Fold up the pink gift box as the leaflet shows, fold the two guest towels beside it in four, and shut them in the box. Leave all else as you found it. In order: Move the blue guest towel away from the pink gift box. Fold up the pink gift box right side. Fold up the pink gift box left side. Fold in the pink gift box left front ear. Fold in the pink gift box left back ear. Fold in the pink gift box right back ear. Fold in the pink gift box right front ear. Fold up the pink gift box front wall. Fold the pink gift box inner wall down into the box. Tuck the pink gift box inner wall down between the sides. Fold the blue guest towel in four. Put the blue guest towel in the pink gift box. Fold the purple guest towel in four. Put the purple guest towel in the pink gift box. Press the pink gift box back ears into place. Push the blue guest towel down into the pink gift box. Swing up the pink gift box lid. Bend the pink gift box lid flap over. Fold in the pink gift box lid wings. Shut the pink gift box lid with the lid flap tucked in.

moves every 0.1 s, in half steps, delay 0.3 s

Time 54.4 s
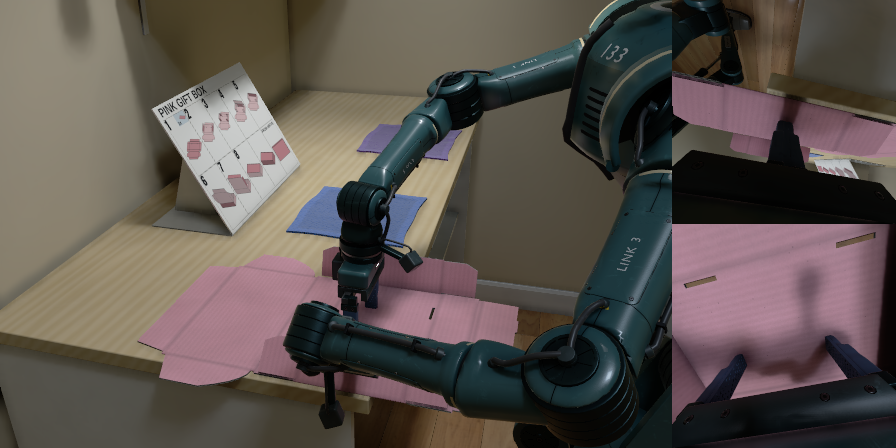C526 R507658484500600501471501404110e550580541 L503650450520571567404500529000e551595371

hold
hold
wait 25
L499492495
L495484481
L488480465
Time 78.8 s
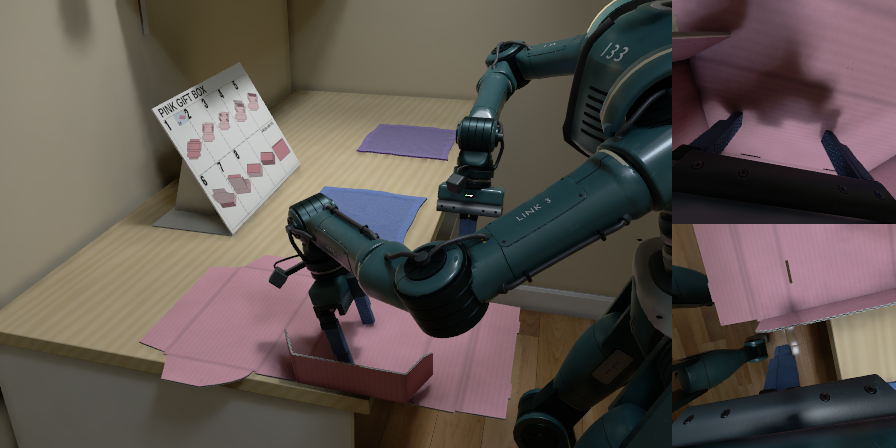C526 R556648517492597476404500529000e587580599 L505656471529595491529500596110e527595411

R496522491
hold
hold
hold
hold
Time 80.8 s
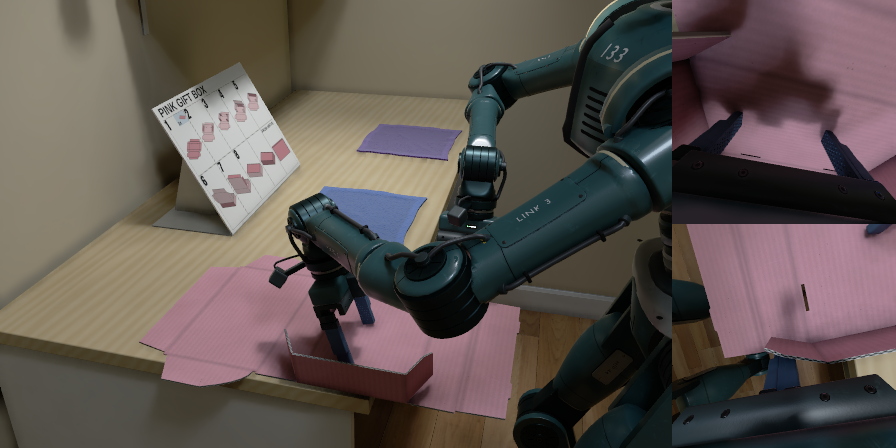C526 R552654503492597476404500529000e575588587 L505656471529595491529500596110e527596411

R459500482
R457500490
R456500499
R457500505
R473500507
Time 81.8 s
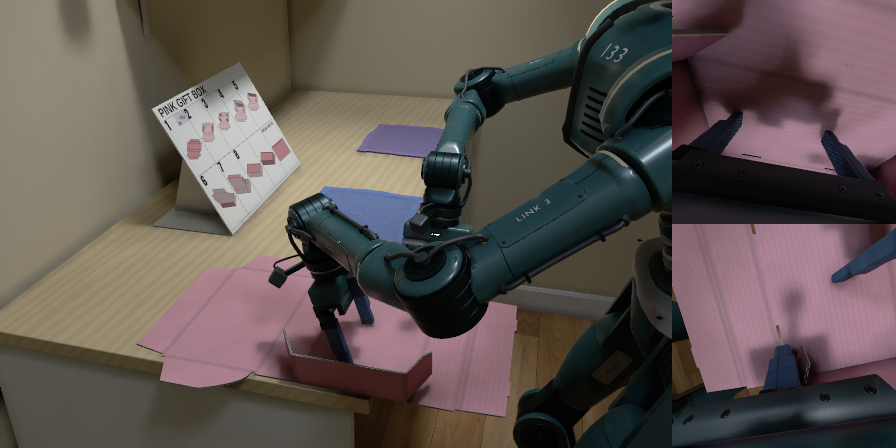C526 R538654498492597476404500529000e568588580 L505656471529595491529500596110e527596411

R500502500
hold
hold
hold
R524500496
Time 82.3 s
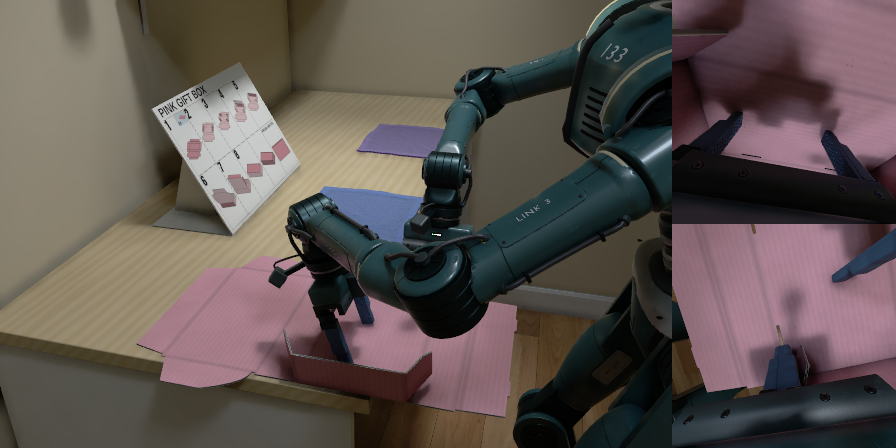C526 R538654498492597476404500529000e568588580 L505656471529595491529500596110e527596411

R546498493e508500510
R557496499
R550496509
R542498516498500499500
R533498520
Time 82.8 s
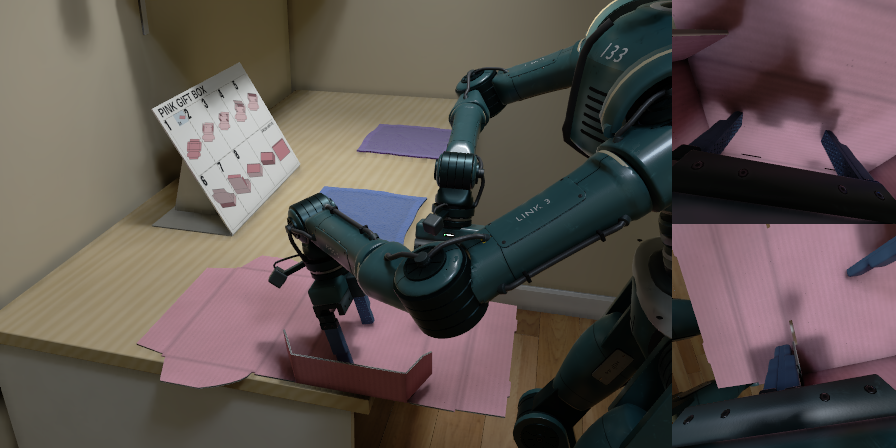C526 R545654497492597476404499529000e570588581 L505656471529595491529500596110e527595411

R527498521
R525498520
R523500528
R521500536
R517498541
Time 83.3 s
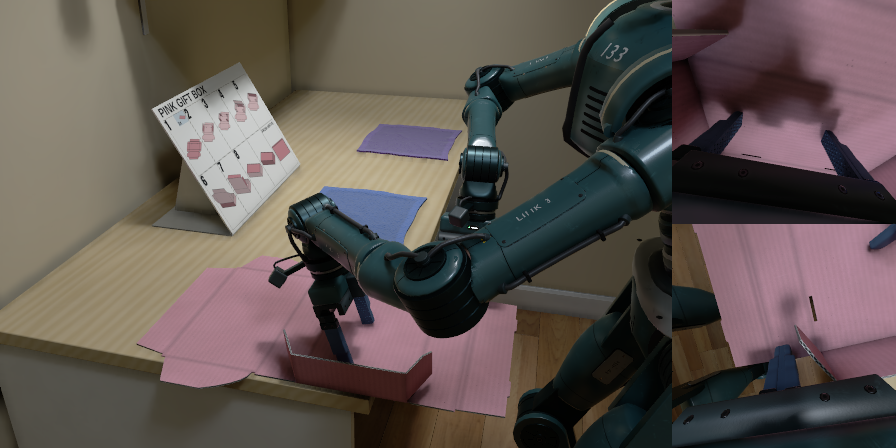C526 R555653502492596475404500529000e576588587 L505656471529595491529500596110e527595411

R517498538
R509500524
hold
R500500500
hold
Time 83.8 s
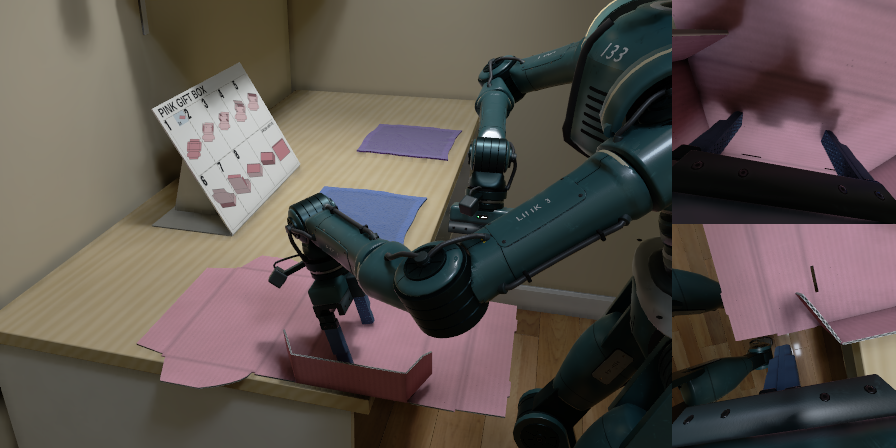C526 R559652511492596475404500529000e584585595 L505656471529595491529500596110e527595411

R499502502501500503500 L501510498
R495504504497496512500 L496510500
R494506506493494524500 L489510503
R492506509490492532500 L484510504
R492508509491492534500 L481512505
R492508509491490534500 L481512505500500500500
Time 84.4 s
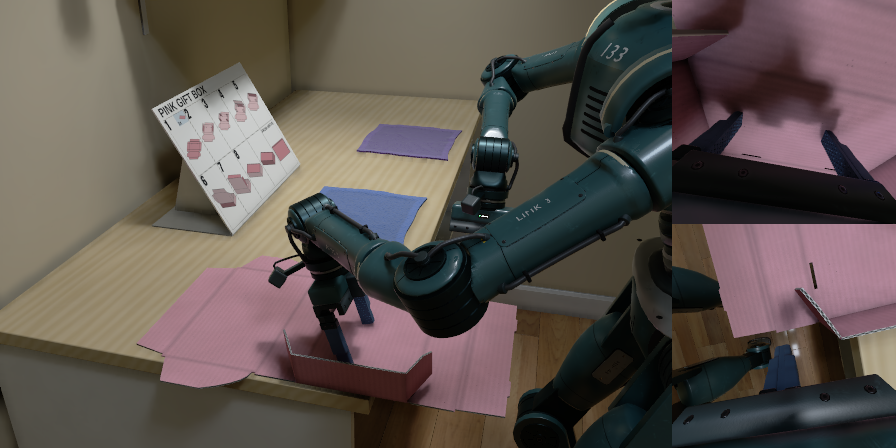C526 R559653511487596473404495528000e587586597 L505656471529595491529500596110e526595412

R493506508490492532500e550502521 L481512505
R493504508492494525500 L483512501
R495504504495494520500 L487512502
R495502497494494517500e555530502 L490512501
R496502500493496515500e587554494 L490512501
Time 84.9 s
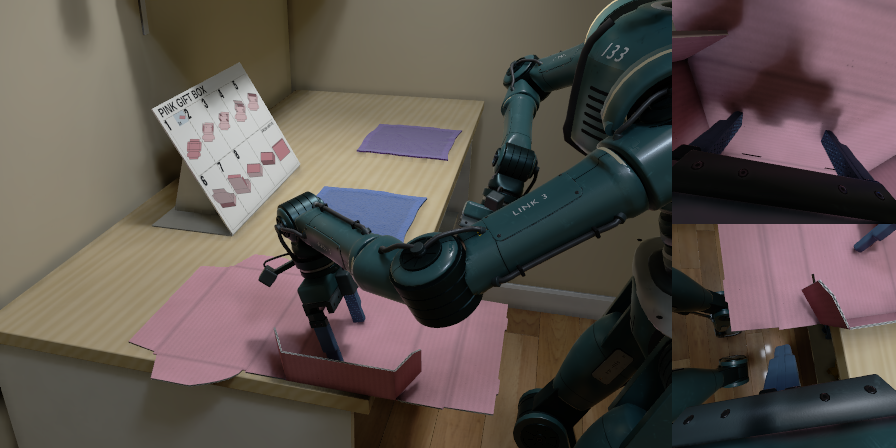C526 R557654514462585464408469522000e600587602 L500656473530595491529500596110e525594415

R495504504493498515500e604562486 L490512501
R495504509495498516500e605556477 L490512501
R495506509498498515500e596548472 L488512500
R497506510498498515500e582534472 L488512500
R495506509495496520500e578524472 L488512500
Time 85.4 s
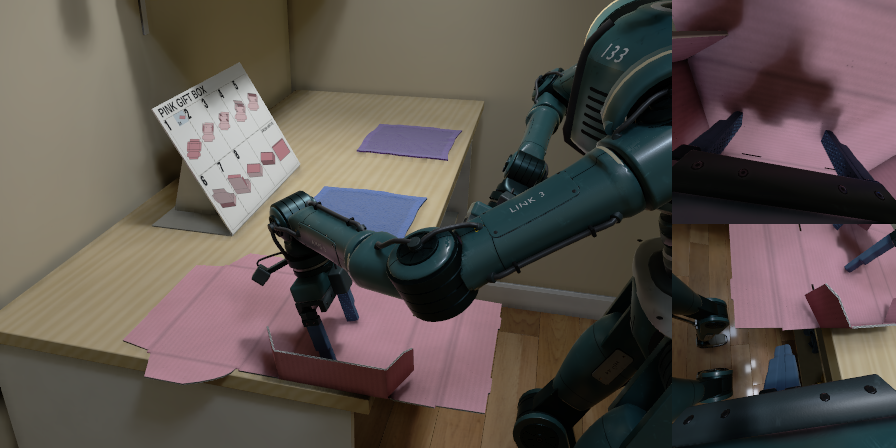C526 R556655514452577458412456520000e621599600 L498656473530595491530500596110e525594417

R492506509493494526500e579518470 L485514502
R494508510491494530500e572512473 L485514502
R494508510492492533500e556504480
R491508511491492534500e539500486
R491508511491492534500e524500491
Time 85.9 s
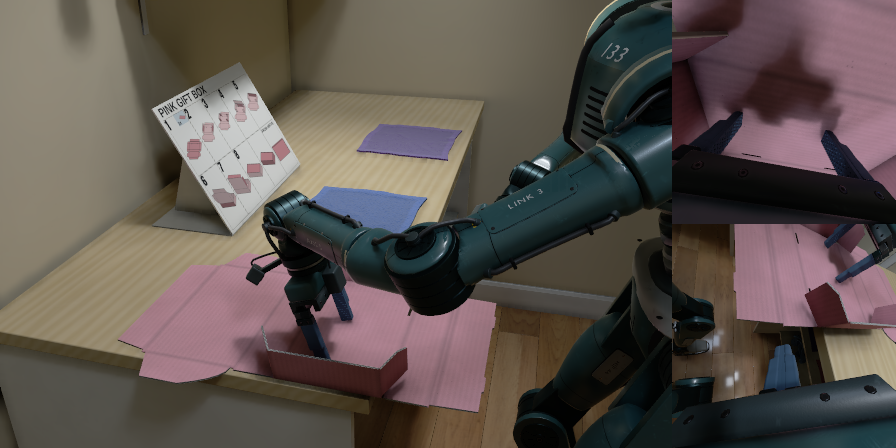C526 R555656516441565452421441518000e641605593 L496656474530595491529500596110e524593420

R491508507492492533500e513504494
R491508499499490532500
R490510494504488533500
R490510494505488534500
R489510496505488534500
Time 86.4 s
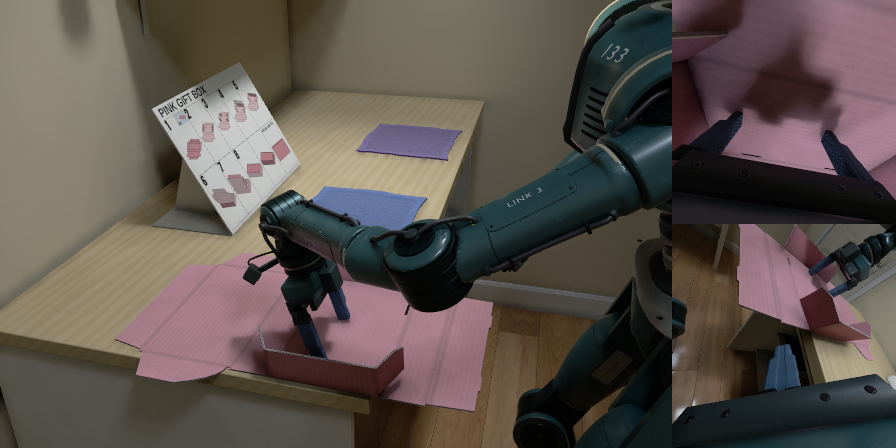C526 R554658518429541443440422518000e647606590 L495656474530595491529500596110e524593420

R490512494506488532500e469510500
R488512493506488532500e463510503
R489512496506488532500e463512499
R490510494506488532500e464514497
R490510494506488532500e461514495
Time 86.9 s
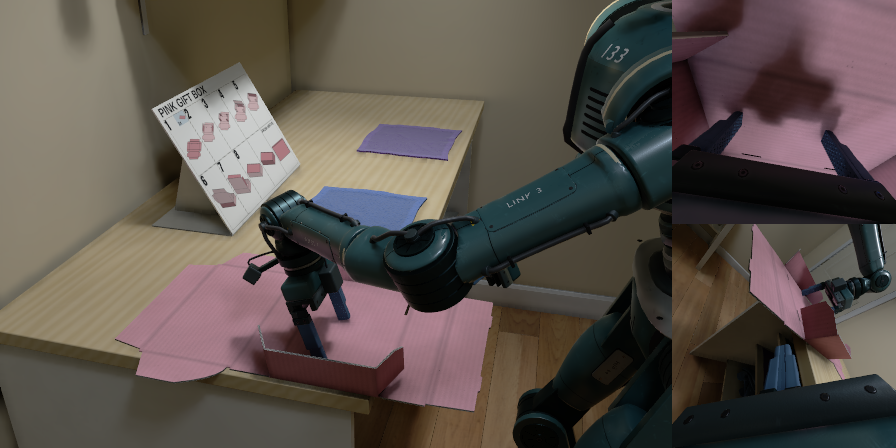C526 R551661517426522437465406508000e641609589 L495656474530595491529500596110e524593420

R490512494506488532500e459516494
R490512494506486532500e459516491
R491508495505488526500e464514490
R495504497e480506495
Re494502499
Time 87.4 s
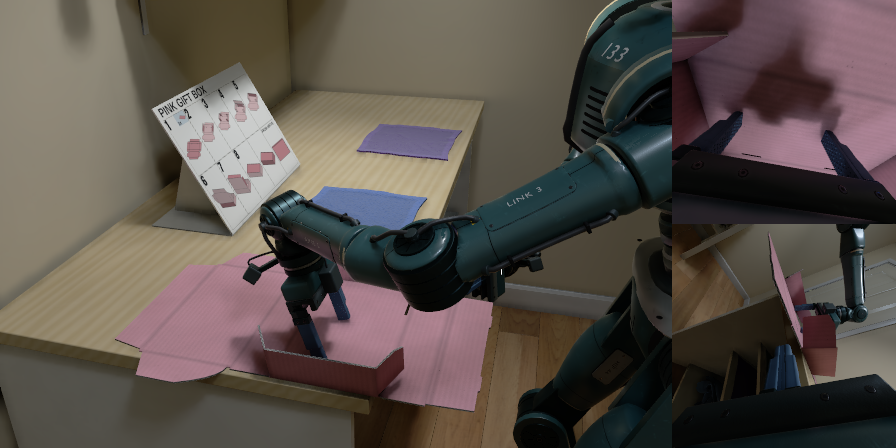C526 R549664515429504429494400500000e631613588 L495656474530595491529500596110e524593420

hold
R497502501500500500500
hold
hold
R490500478e486506496
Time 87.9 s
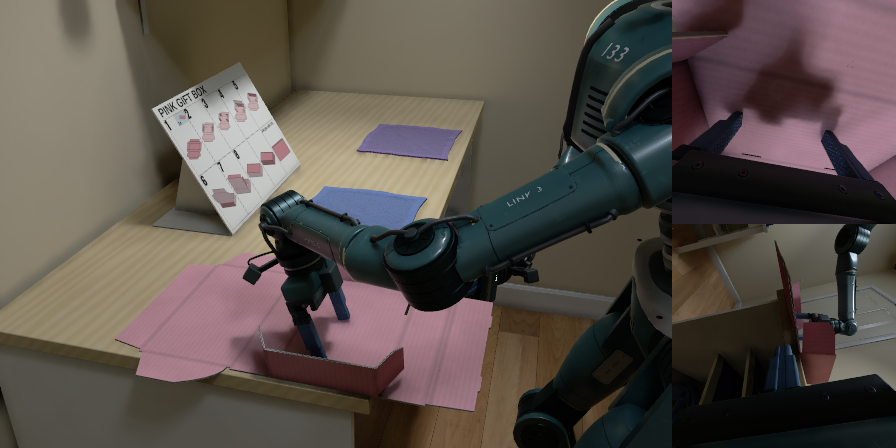C526 R548664515432499427503400499000e629614587 L495656474530595491529500596110e524593420

R481498454e471512490
R477498442e463516485
R477498442e461514484
R477498442e460516481
R479496445e464512483
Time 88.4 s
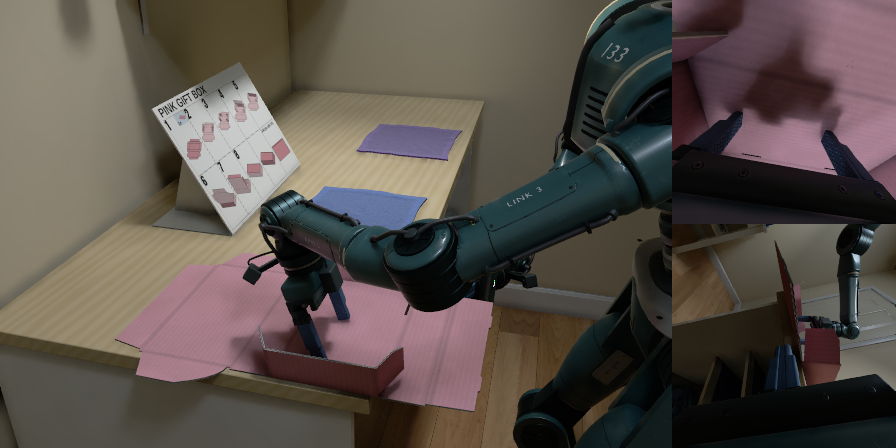C526 R545664507432498427504400499000e624616585 L495656474530595491529500596110e524593420

R490488466e477502496
R502478485e495492509
R505478499
R502482501
R500482500
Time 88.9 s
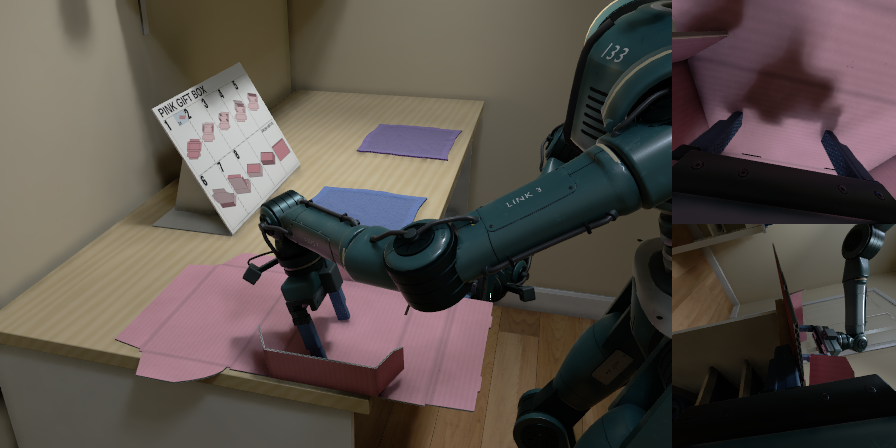C526 R542661496432499427503400499000e617617583 L495656474530595491529500596110e524593420

R500482500
R498482499
R497484501
R496482500
R495482501
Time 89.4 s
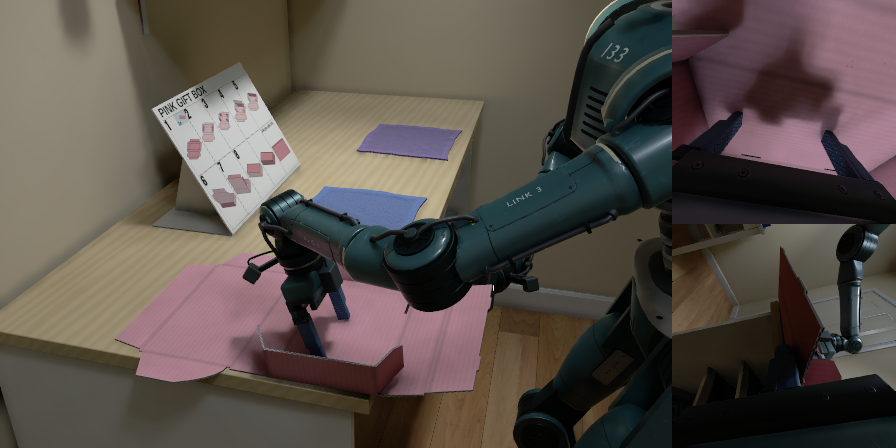C526 R543657496432499427503400499000e618616585 L495656474530595491529500596110e524593420

R493482500
R492482502
R489482503
R489482503
R485480502
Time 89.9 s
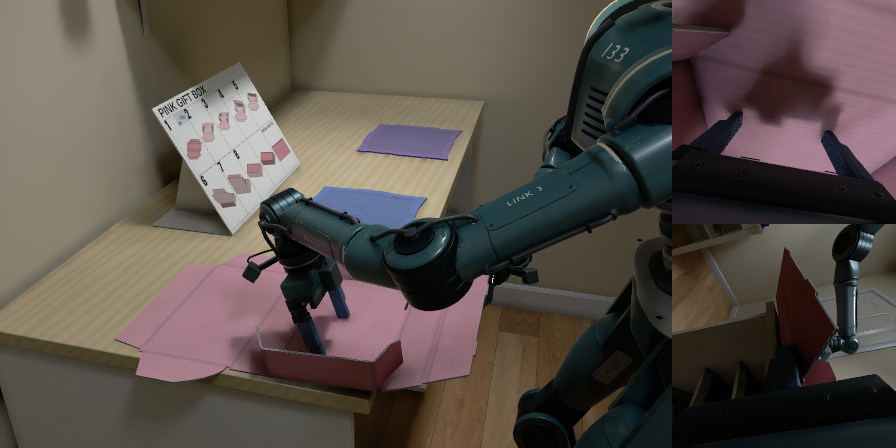C526 R542653497432499427503400499000e619615586 L495655474530595491529500596110e524593420

R479476504
R475476506
R473480507
R474484505
R475488506
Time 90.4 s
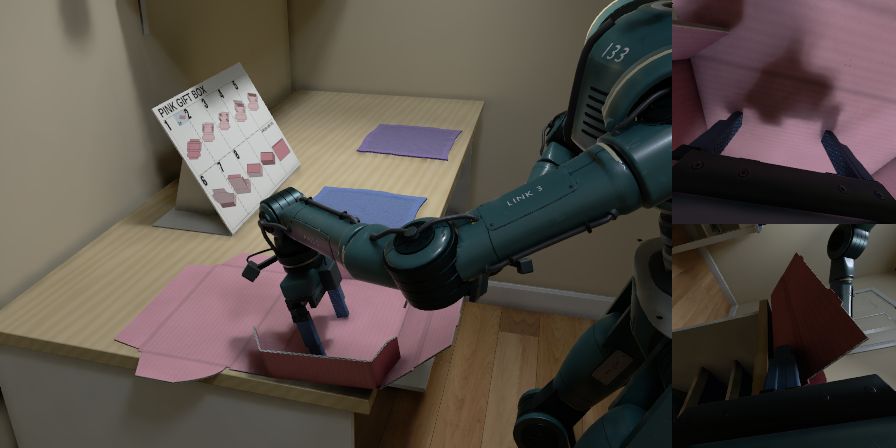C526 R539648498432499426503400498000e618613588 L495655474529595491529500596110e524593420

R482492503 L502522497
hold
hold
hold
hold
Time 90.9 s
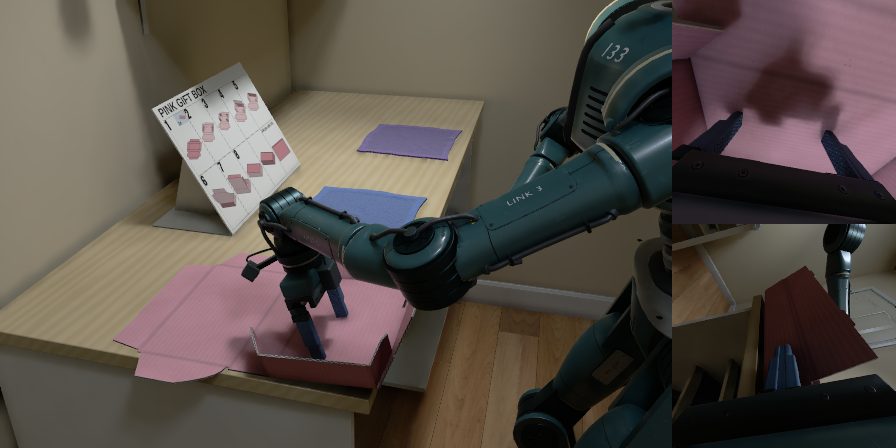C526 R535646499432499426503400499000e615612589 L494655474529595492528500596110e524593420

R493502500501502503500
R490506501500502504500
R489510503500502504500
R489510503501500505500
R491512504
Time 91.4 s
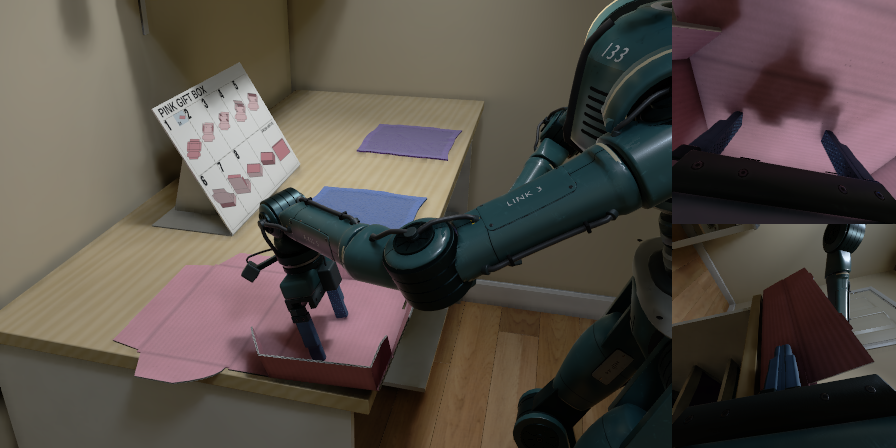C526 R534646499432498427504400498000e615612588 L494656474529595492528500596110e524593420

R491514504502502504500
hold
hold
hold
R496500502501500503510 L503514495
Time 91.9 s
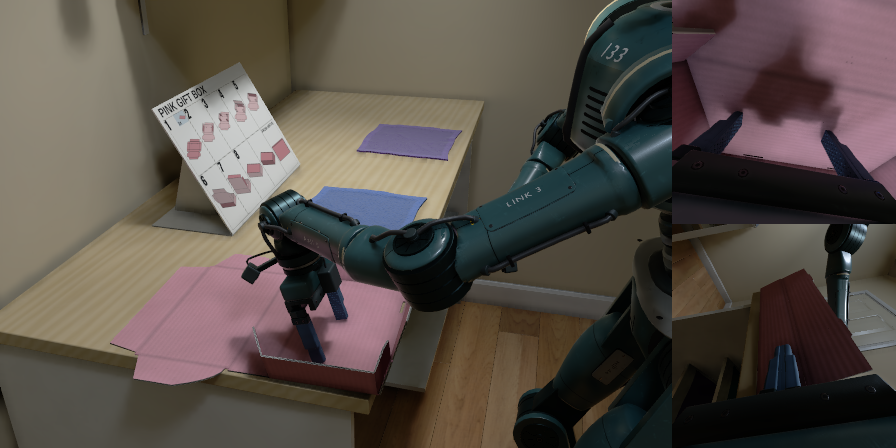C526 R533648499432496427509400498000e614613587 L494656474529595492529500596110e524593420

R497496505503498507520 L502518497
R497494505504498509500 L502520497
R499494506504498509522
R498494503503498507500 L503522495
R498494503503498507514
R498494503504498509500
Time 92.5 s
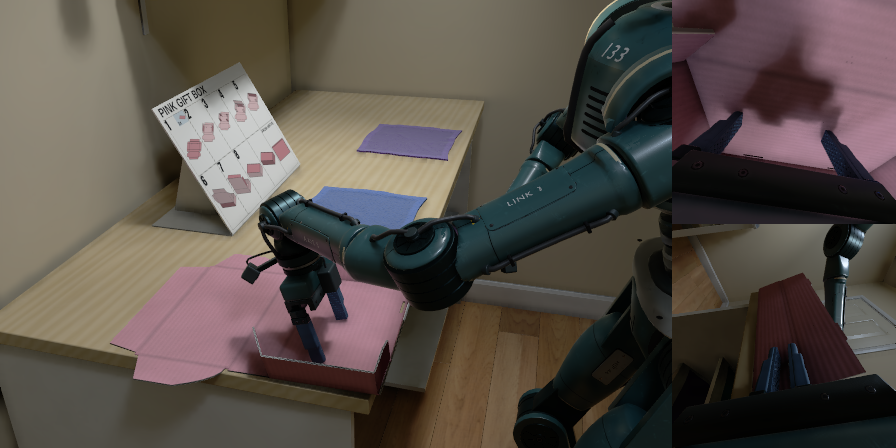C526 R533646499434493426514401497022e613612588 L494656474529595491529500596110e524593420

R497494505503498507510
R498494503
R498494503499500497508
R496494502500502496500
R496494502500502496509
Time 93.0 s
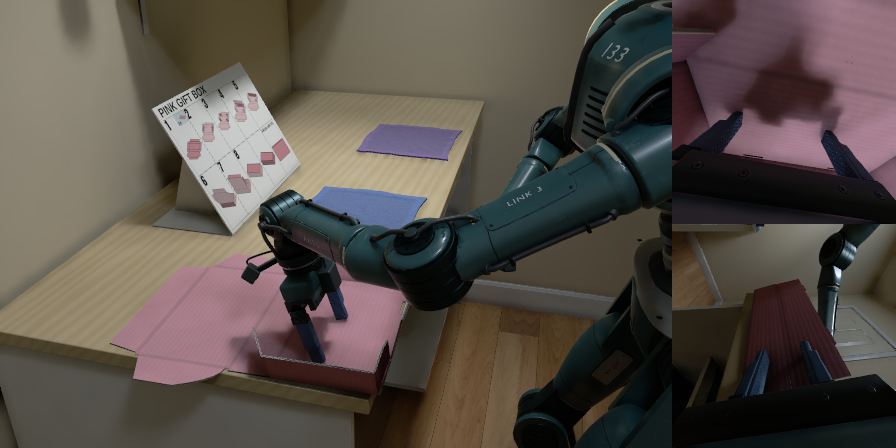C526 R534643500436490424521402495049e612611589 L494656474529595491529500596110e524593420

R495494501499500495500
R495494501500500493509
R495494501500500493500
R495494504500502493500
R491496504495506485500
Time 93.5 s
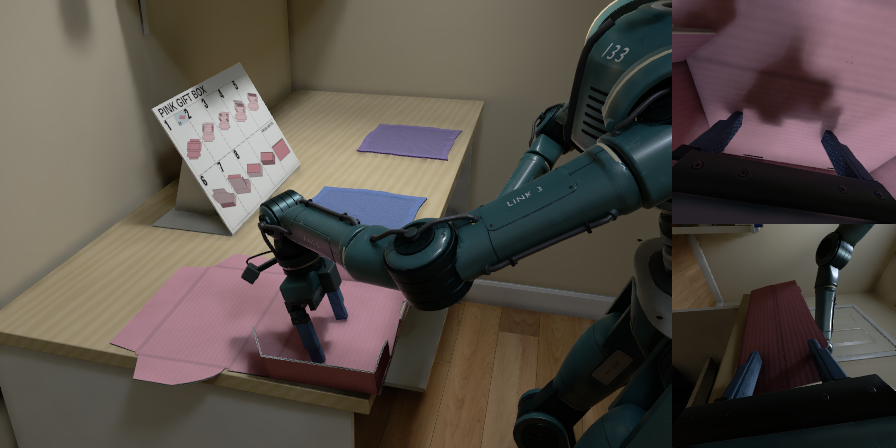C526 R534641500436491424518402496070e613610590 L494656474529595491529500596110e524593420

R488498504494508475500
R485502505492510470500
R485502505492510470500
R485500502492510470500
R485500502494510471497
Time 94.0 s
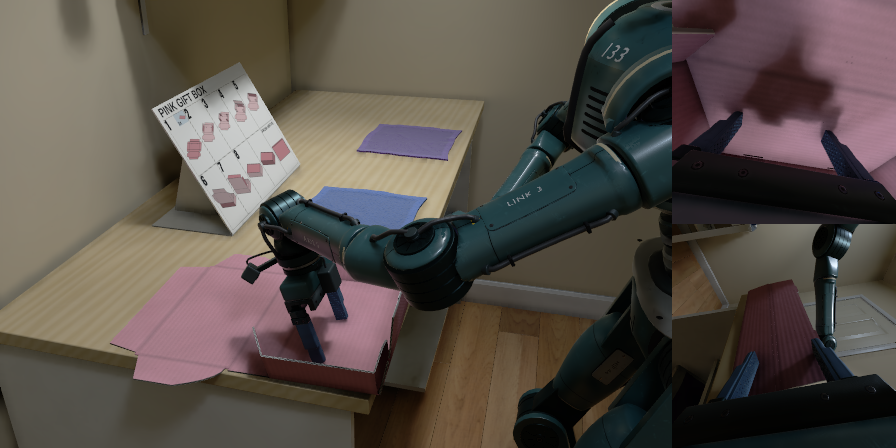C526 R533638500432498426505400499074e616610591 L494656474529595491529500596110e524593420

R486502503494508471500
R486502503494508471500
R486500503493508473500
R486502503494508471497
R485504505495508469500e542548434
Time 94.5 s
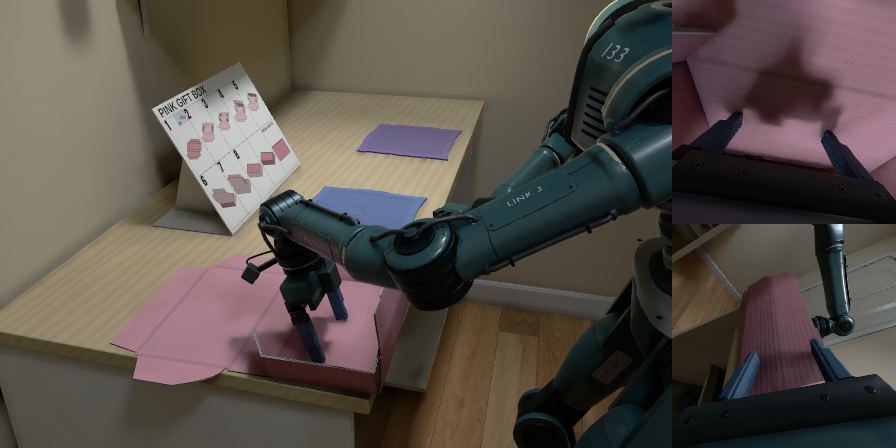C526 R530638501428512432479402505071e623614587 L494656474529595491529500596110e524593420

R485506505497510470500
R485508505497510470500
R485506505498510468497
R485506505498508468500
R486508503497508470500
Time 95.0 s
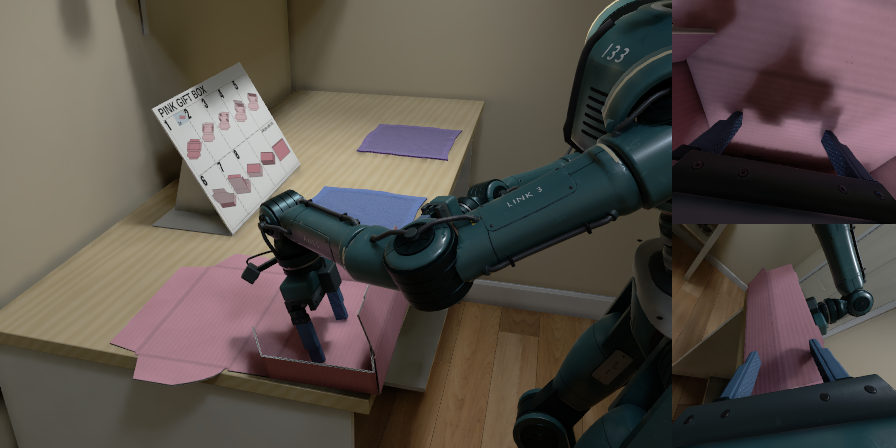C526 R527638502428528436456411512068e631625572 L494656474529595492529500596110e524593420

R489506503498506480500
R492506502
hold
hold
hold
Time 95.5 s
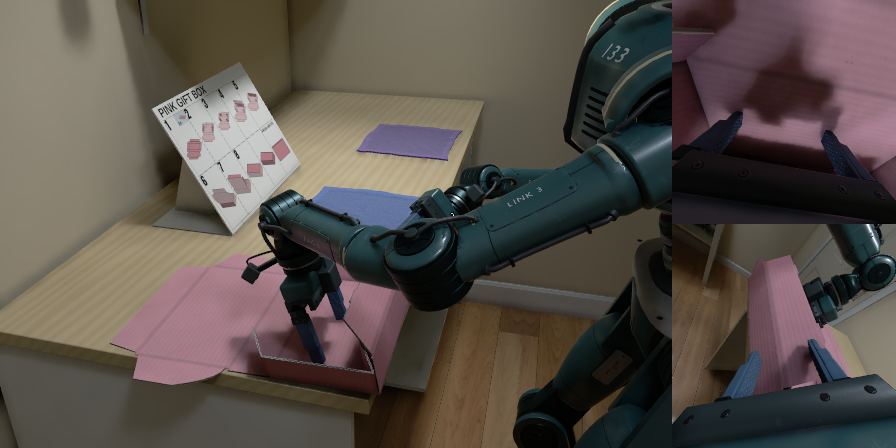C526 R526639503432541439438423517065e630628566 L494656474529595492529500596110e524593420

R493508500506504501494
R491510499509508501492
R493512500508510491500
R493510500503510479500
R491510499500508472500
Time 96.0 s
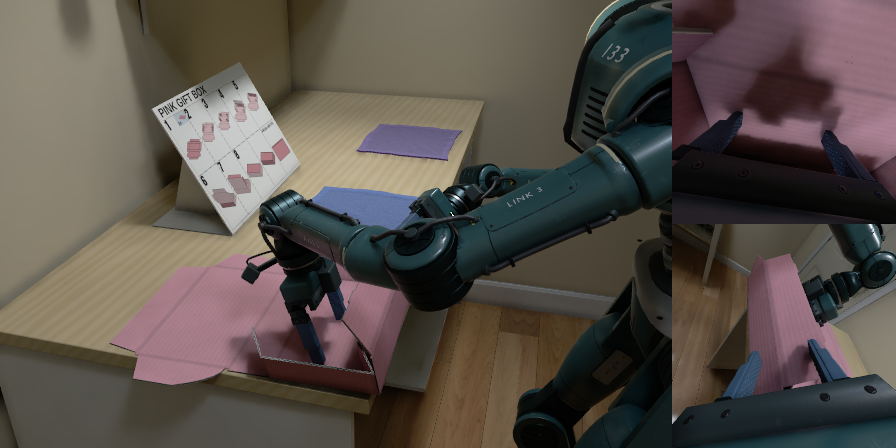C526 R525639503431542442439422516057e631629564 L494656474529595492529500596110e524593420

R491514499500506472495
R491516499501506471500
R494518499502506466496
R494518499500504465500
R494520499501504468500
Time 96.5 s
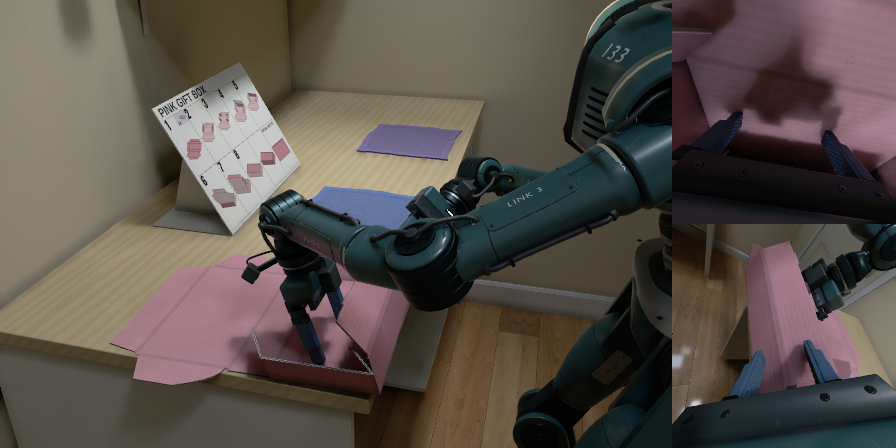C526 R524640503435555447428433520053e625631558 L494656474529595492529500596110e524593420

R497518498502502478500
hold
hold
hold
R499516497
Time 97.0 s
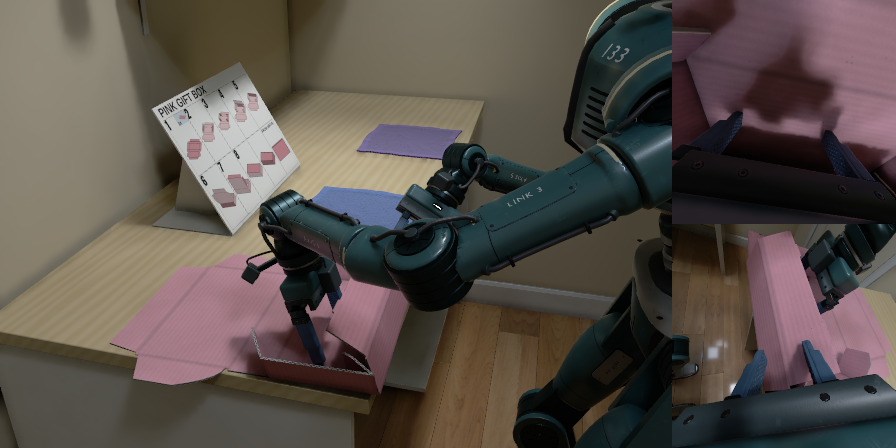C526 R524641503446568450417450523050e617632556 L494656474529595492529500596110e524593420

R499518497
R501520498
R502520497
R505518496
R507516497
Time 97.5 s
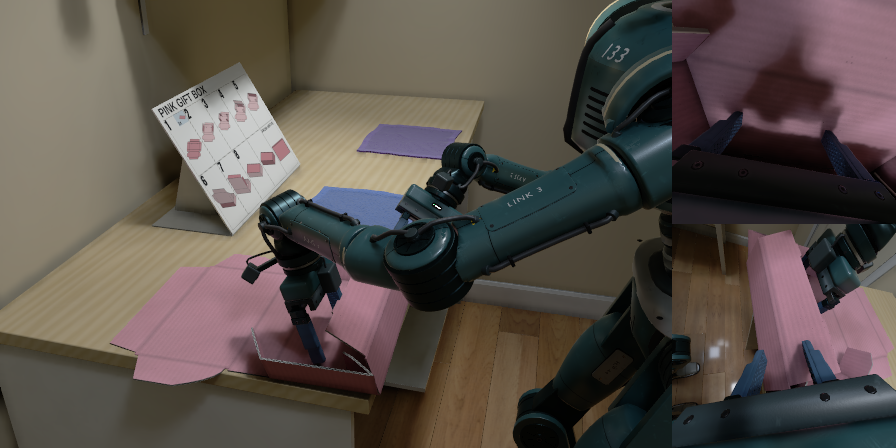C526 R524641503446567450417450523050e618632556 L494656474529595492529500596110e524593420

R507516497
R505514496
R505514496
R505512496
R507512497
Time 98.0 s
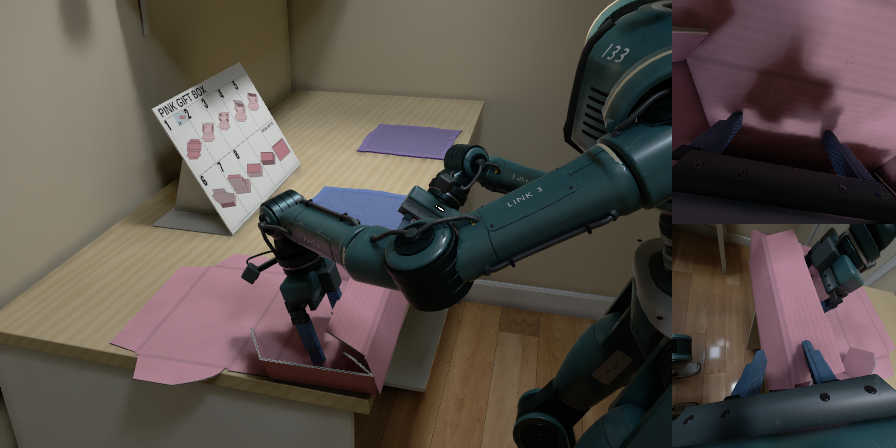C526 R525642503446568450416450523050e619632556 L494656474529595492529500596110e524593420

R508512495
R509512496
R509512496
hold
hold
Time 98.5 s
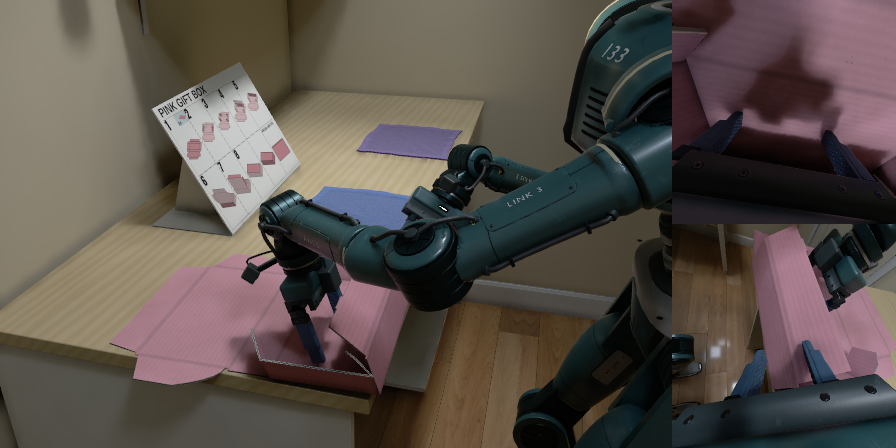C526 R527642502446568450416450523050e621632556 L494656474529595491529500596110e524593420

R499510497
hold
hold
hold
hold
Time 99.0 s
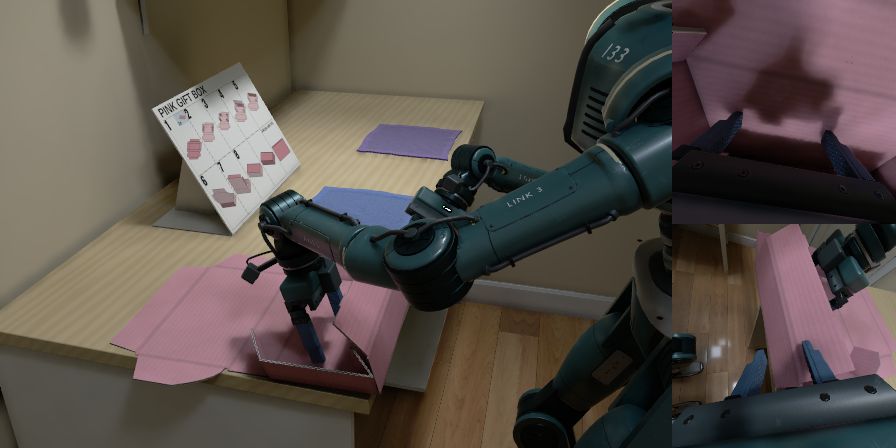C526 R528642502446568450416450523050e621632556 L494656474529595492529500596110e524593420

R496506500501498498503
R493502500499498502505e499500497
R488496500500498504500
R486490501500498507504
R485488502499498509500
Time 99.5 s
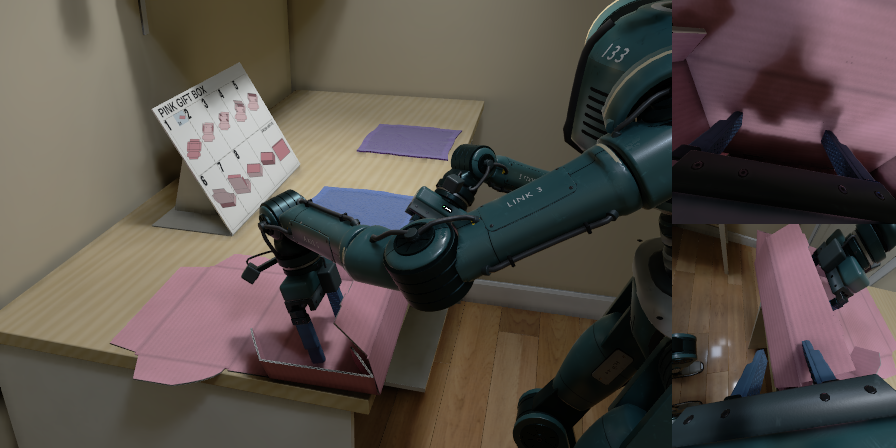C526 R528642502447568450416451522054e622632556 L494656474529595492529500596110e524593420

R485488502499498509506
R485492502501500510500
R482494503503500514505
R479498504503500514500
R479500504504500512500
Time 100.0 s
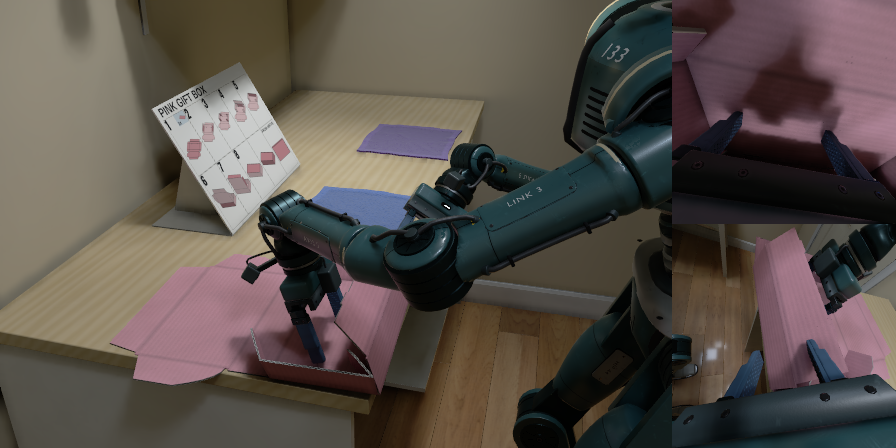C526 R526640502444565448418446522063e622632557 L494656474529595492529500596110e524593420

R482504503504500505500
R485508502504502498500
R486512501501504494500
R486514501502504492503
R488514500502502489500
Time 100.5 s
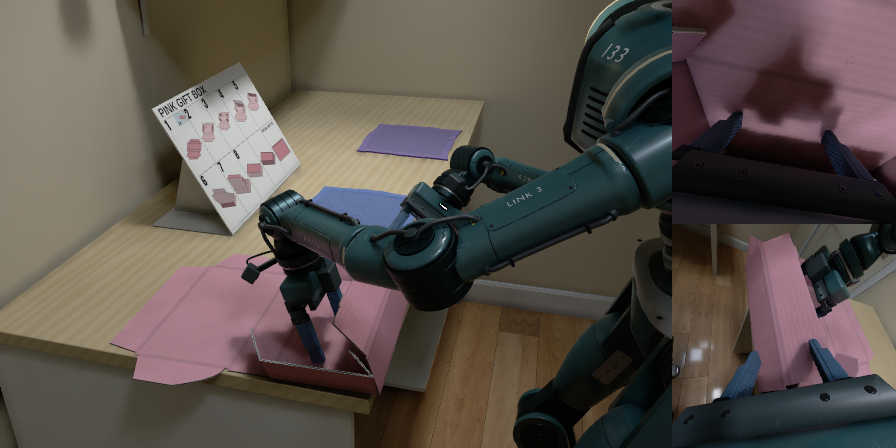C526 R523639503439562450423440520068e621632557 L494656474529595492529500596110e524593420

R493514500501502487500
R494514499502502485500
R497516498501502482500
R499518497501502482500
R499518497500500481500
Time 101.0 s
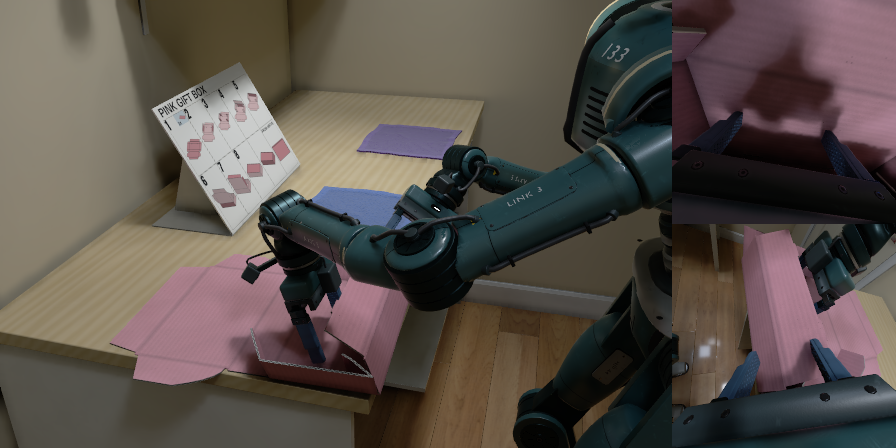C526 R522641504443567452418446522071e617632555 L494656474529595492529500596110e524593420

R502518497501500479500
R502518497501500479500
hold
R502512497501500491500
hold
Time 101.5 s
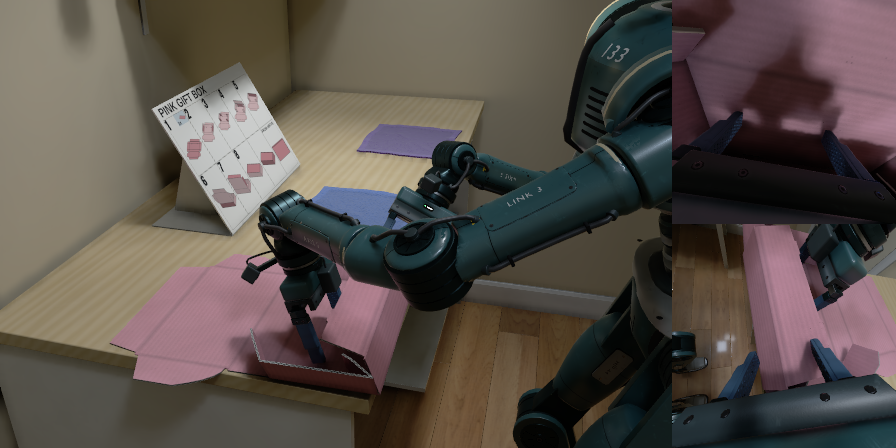C526 R522643504452574453412458524072e611631554 L494656474529595491529500596110e524593420

hold
hold
R499512497502498489500e489500491
R499514497500500481500
R498516496500500477500
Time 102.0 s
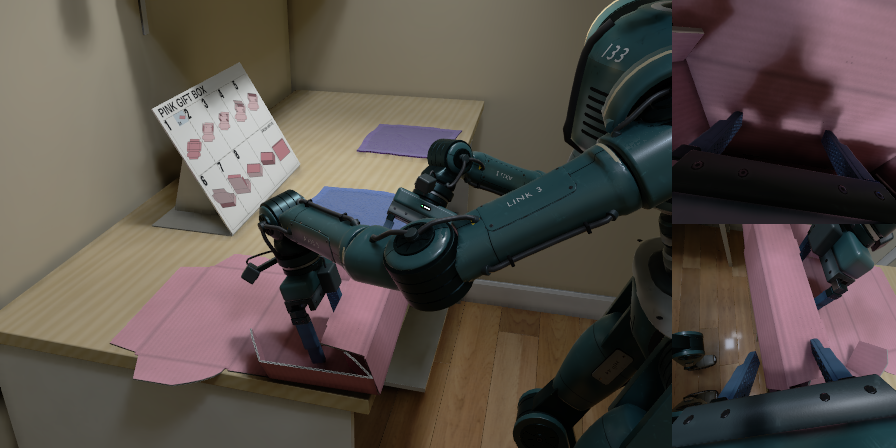C526 R522643504454576454411462524072e611631554 L494656474529595491529500596110e524593420

R498516496500500477500
hold
hold
R500508496500498496500
hold
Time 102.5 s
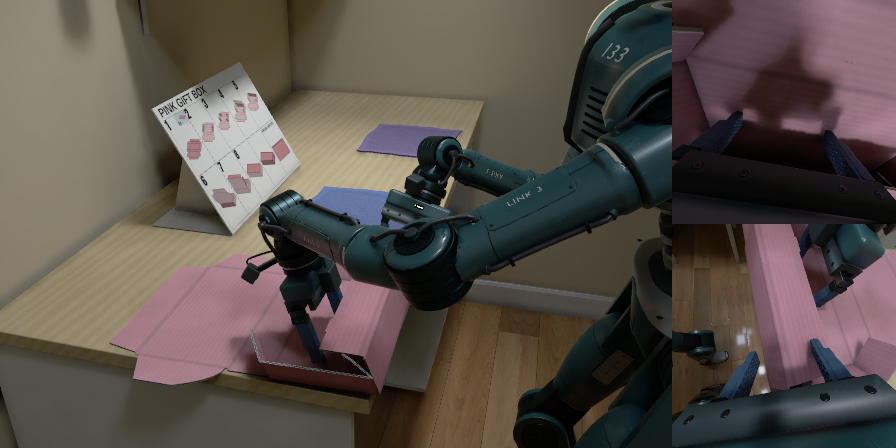C526 R522645504464581454407474525071e605630552 L494656474529595491529500596110e524593420

hold
hold
hold
hold
hold
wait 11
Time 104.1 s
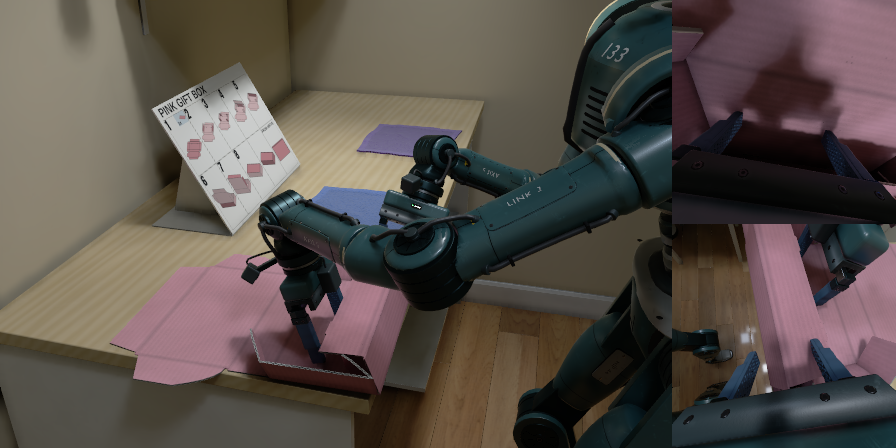C526 R522645504465582454407475525071e604630552 L494656474529595491529500596110e524593420

hold
hold
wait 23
R500502496501498510500
R502496497502496524500
R502490497504496533500
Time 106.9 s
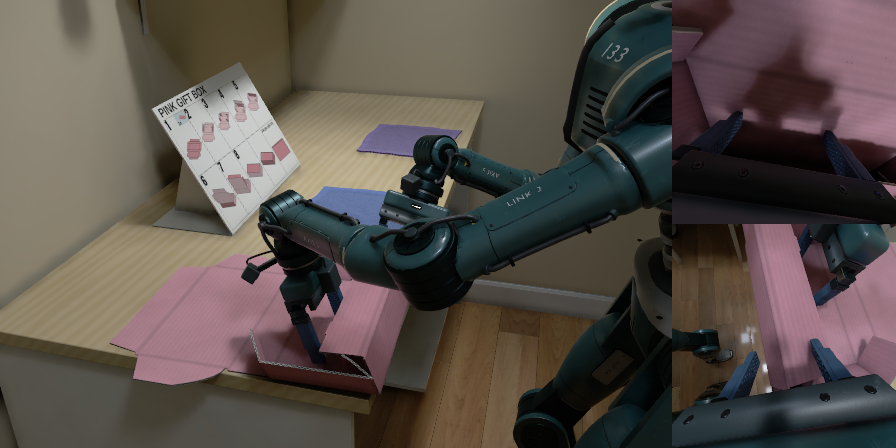C526 R522645504465582454407475525071e604630552 L494656474529595491529500596110e524593420

R501490498503496534500
R502488497501496533500
R504488498501494533500e550502509
R504488498499492532500e550500509
R504488498499492532500e548498513
